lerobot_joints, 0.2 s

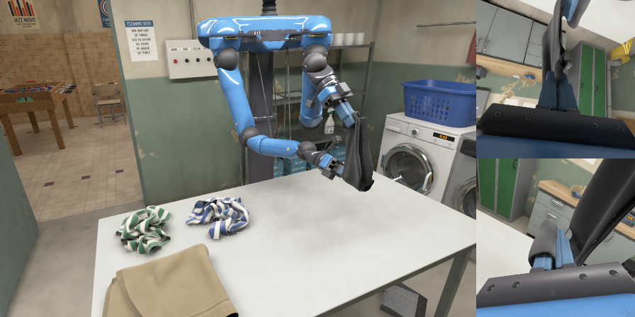R joints -30 17 82 -19 -19 165, 682 107 1051, 90 40 -14, 41 -72 56, 8. L joints -26 42 104 -35 -109 26, 656 75 1240, 65 29 -70, -41 91 1, 7. Torso joints 737. Base. Camera 1395 -415 1476, -91 16 -39, 19 98 -3
{"right_j1.pos": -30.2, "right_j2.pos": 17.3, "right_j3.pos": 82.4, "right_j4.pos": -19.3, "right_j5.pos": -18.9, "right_j6.pos": 164.7, "right_grip.pos": 9, "left_j1.pos": -25.5, "left_j2.pos": 41.8, "left_j3.pos": 104.2, "left_j4.pos": -35.0, "left_j5.pos": -109.0, "left_j6.pos": 26.5, "left_grip.pos": 8, "t1.pos": 736.6, "forward.pos": 0.0, "left.pos": 0.0, "turn_left.pos": 0.0}

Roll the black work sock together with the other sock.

{"right_j1.pos": -29.9, "right_j2.pos": 17.3, "right_j3.pos": 82.2, "right_j4.pos": -17.3, "right_j5.pos": -18.3, "right_j6.pos": 166.6, "right_grip.pos": 0, "left_j1.pos": -24.9, "left_j2.pos": 41.2, "left_j3.pos": 104.9, "left_j4.pos": -34.1, "left_j5.pos": -109.0, "left_j6.pos": 28.0, "left_grip.pos": 5, "t1.pos": 736.6, "forward.pos": 0.0, "left.pos": 0.1, "turn_left.pos": 0.0}
